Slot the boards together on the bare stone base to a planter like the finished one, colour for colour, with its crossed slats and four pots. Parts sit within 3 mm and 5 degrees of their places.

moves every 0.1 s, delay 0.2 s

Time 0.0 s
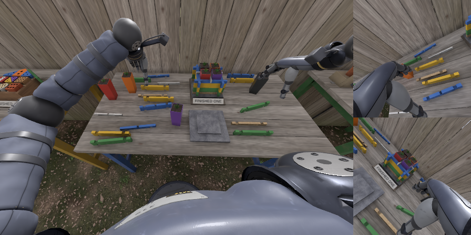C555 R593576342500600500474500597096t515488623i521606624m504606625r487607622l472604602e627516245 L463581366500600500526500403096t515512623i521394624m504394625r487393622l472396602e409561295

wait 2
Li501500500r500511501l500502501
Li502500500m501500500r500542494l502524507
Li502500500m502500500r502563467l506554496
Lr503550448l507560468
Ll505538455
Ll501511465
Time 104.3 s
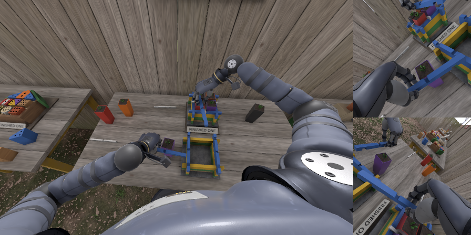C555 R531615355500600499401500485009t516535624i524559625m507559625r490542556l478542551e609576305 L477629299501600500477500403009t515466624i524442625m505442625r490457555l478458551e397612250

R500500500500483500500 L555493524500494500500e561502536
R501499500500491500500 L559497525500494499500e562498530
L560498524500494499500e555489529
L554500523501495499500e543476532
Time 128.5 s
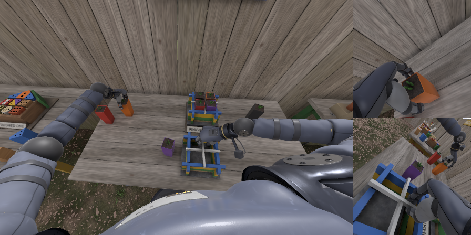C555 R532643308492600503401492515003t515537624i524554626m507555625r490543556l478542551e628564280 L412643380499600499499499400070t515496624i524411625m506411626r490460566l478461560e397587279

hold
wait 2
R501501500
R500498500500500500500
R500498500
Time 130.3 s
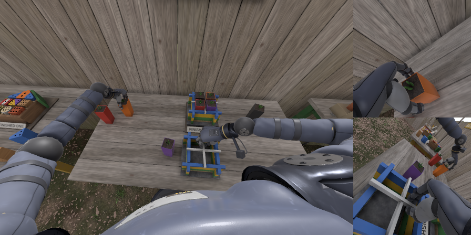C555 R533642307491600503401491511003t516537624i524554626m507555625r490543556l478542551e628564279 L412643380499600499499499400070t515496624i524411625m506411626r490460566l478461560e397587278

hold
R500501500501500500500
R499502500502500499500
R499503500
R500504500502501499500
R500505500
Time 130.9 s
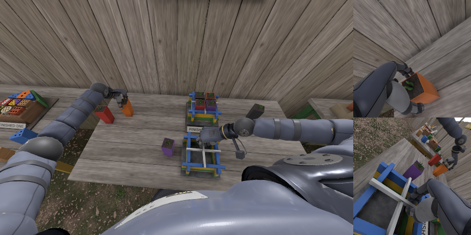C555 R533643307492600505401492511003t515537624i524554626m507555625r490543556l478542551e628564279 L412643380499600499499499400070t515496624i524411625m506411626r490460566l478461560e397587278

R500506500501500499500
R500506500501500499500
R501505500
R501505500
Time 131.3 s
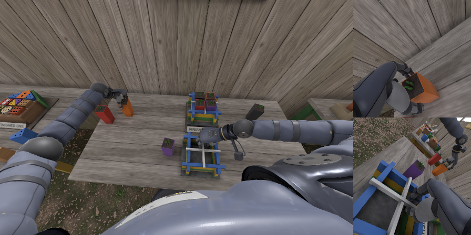C555 R532644308493599508401492512003t515537624i524554626m507555625r490543556l478542551e628565279 L412643380499600499499499400070t515496624i524411625m506411626r490460566l478461560e397587279

hold
hold
R501502501t501509498i499496499m499496499 L500501501501500499500t500494500i500505500m500505500
R501499500t500499500i500499500m500499500 L500502502
R500499500t500498500i500501500m500501500 Lt500495500i500505500m500505500
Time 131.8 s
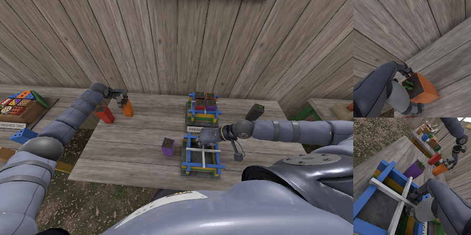C555 R533644308493599508401492512003t515537624i524554626m507555625r490543556l478542551e628565279 L412643380499600499499499400070t515496624i524411625m506411626r490460566l478461560e398587279

R500497501t500497499i500502499m500503499 Lt500495500i500505500m500505500
R502486501501501500500t500497499i500504499m500504499 Lt500495500i500505500m500505500
R505475503500503500500t500493500i500510500m500508500r500499502l500499501 Li500505500m500506500
R516476510500509500500t500485501i501515500m500515501r500500504l501498505 Lt499500500i500501500m500501499
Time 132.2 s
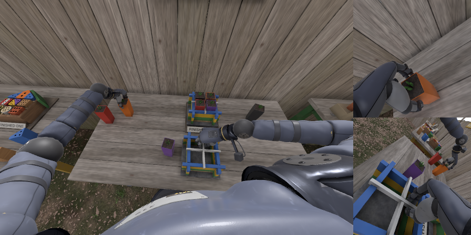C555 R533643307494599508401493512007t515534624i524556626m507557625r490543556l478542551e628564279 L412644381500600499499500400057t515489624i524417625m506417626r490460566l478461560e398588278

R529482518499517500500t500479501i500522500m500521501r500499504l501499504 Lt500493500i499503500m500503499l500500499
R541489525498524499500t500477500i499524500m500524500r500497504l501498504 Lt501486498i499505499m500506498r500500497l501500497
R549493531499528499500t500485500i499517500r500497504l500499504 Lt501481497i499508499m500508498
R553495534499529500500r500499504e502471481 L500500500t501483498r500500497l501499497
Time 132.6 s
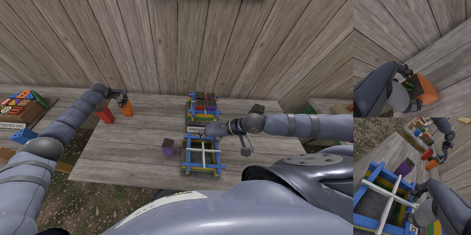C555 R540634312495600508404493526038t515520625i525572626m507573625r490543559l478540554e631552275 L412644381500600500499500400054t515488624i524420626m506420625r490460566l478461559e398588278

R553495534498530500500r500501503l500501503 Lt501483498i500510499m500510498r500500497l501499497
R553494534498530499500r500500502l501500502
R553495533499530499500r500500502 L501498500r500500497l500500498
R553495533499530500500 L502487499500501500500
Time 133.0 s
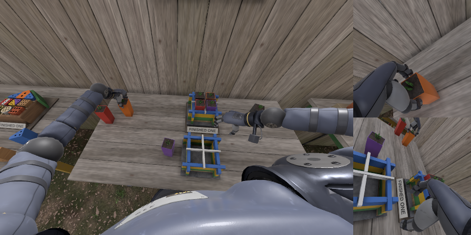C555 R562631326499600507424495565069t515505625i524589626m507589625r490540564l478539558e632538267 L412644381500600500499500400051t515486624i524420625m506420625r490460562l479460555e398588278

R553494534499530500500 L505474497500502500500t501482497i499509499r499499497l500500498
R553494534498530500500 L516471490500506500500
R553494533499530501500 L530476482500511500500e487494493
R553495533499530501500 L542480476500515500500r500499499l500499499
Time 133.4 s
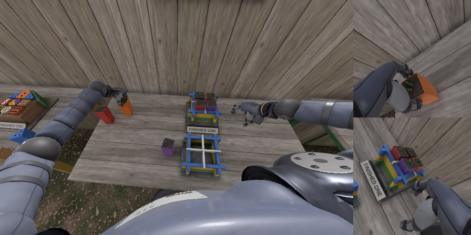C555 R586629341502600504461497592070t515505625i524589626m507589625r490540566l479539560e633536262 L413638380500600500498500400051t515487624i524421625m506420625r490460559l479460553e396586277

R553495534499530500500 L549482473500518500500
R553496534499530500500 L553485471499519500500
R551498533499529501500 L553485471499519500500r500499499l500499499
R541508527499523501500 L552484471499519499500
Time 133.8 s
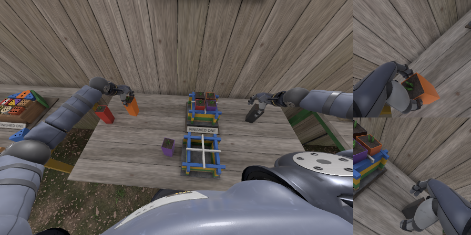C555 R610626356501600501506499600070t515505625i524589626m507589625r490540566l479539560e633540265 L430629371500600500477500403051t515486624i524421625m506420625r490459557l478459552e391585274

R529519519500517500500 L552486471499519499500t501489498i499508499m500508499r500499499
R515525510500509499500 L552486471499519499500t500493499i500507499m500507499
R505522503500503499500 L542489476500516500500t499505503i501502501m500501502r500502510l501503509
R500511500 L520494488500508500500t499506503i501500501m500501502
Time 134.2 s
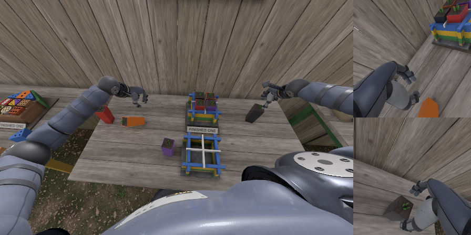C555 R628629368499600500541500591070t515505625i524589626m507589625r490540566l479539560e632548272 L453622358500600500450500413023t516468621i523431624m506431623r490458556l478458551e392586275

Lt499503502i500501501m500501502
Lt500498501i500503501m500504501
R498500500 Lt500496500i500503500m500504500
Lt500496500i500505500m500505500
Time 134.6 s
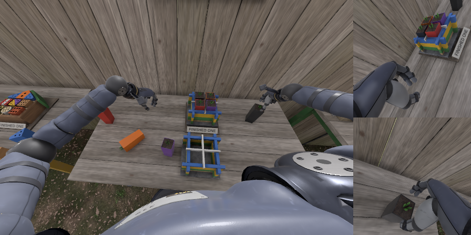C555 R629635368500600500543500590070t515505625i524589626m507589625r490540566l479539560e631551275 L464619352499600500438500422022t515471624i524434625m506434625r490460566l479461559e394586277

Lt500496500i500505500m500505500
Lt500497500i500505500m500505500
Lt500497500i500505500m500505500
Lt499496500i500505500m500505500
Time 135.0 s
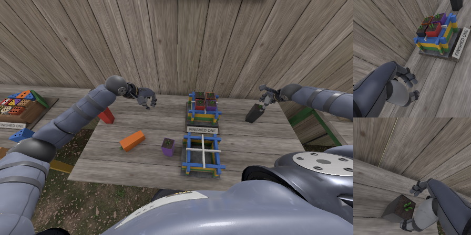C555 R629635368500600500543500590070t515505625i524589626m507589625r490540566l479539560e631551275 L464619352500600500438500421012t515466624i524439625m506440625r490460566l479461560e394586277

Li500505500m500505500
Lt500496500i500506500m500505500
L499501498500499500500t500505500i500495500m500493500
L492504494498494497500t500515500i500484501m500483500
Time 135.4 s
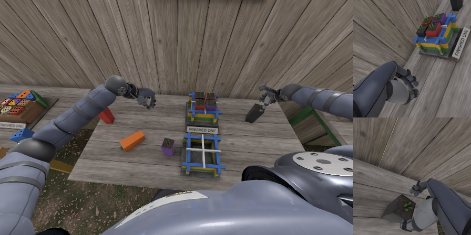C555 R629635368500600500543500590070t515505625i524589626m507589625r490540566l479539560e631551275 L464619352500600500438500421002t515462624i524445626m506446626r490460566l479461560e394586277

L484508488496488494500t500523500i501473501m500475500
L475514481495482491500t500526500i500474500m500475500
L469517476494477489500t500521500i500480499m500479500
L467518474495475487500
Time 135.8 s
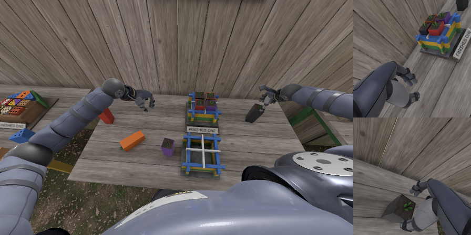C555 R629635368500600500543500590070t515505625i524589626m507589625r490540566l479539560e631551275 L460621349504600497446500416028t515475625i524431627m506431626r490460566l479461560e391588273

L467518474496475487500
L468519473497475487500
L468519473499474486500
L467520472500474486500
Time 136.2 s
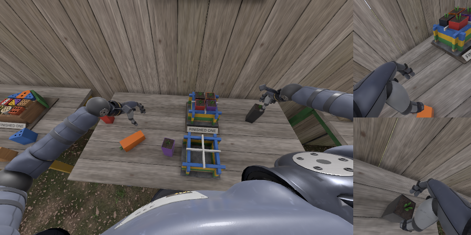C555 R629635368500600500543500590070t515505625i524589626m507589625r490540566l479539560e631551275 L448629338525597495480500402069t515495625i524412626m506411626r490460566l479461560e381593254

L467520472501475486500
L468519472503475486500
L469519471504475487500
L470520471505475487500
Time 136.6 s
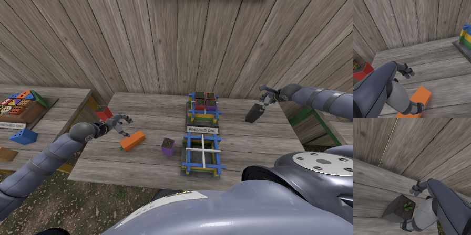C555 R629635368500600500543500590070t515505625i524589626m507589625r490540566l479539560e631551275 L434637326544589509519500402070t515496624i524411626m506411626r490460566l479461560e375595229

L472522473506476488500
L478526478505481491500
L485529485503487494500
L492529492502493497500e517516485
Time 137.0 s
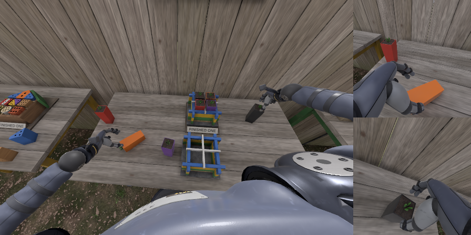C555 R629635368500600500543500590070t515505625i524589626m507589625r490540566l479539560e631551275 L421645315553578534553501415070t515496624i524411626m506411626r490460566l479461560e376595205

L497525497
L500514499
L500504500
hold
